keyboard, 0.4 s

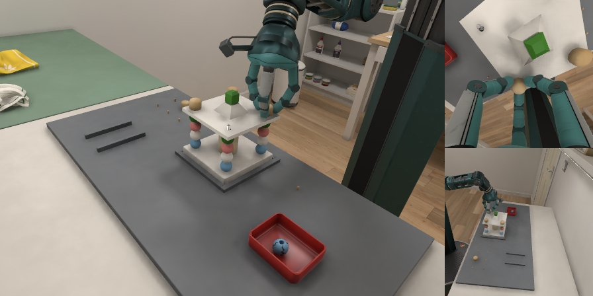R 105 278 572, 0 100 0, 33 0 95, 21, tips 0 -19 152, 16 9 152, -16 9 152. Base. Camera 429, 3 56 83, 100 -5 0

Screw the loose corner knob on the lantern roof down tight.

> e1 z4 thumb 0 -10 3 index 12 6 5 middle -11 6 5
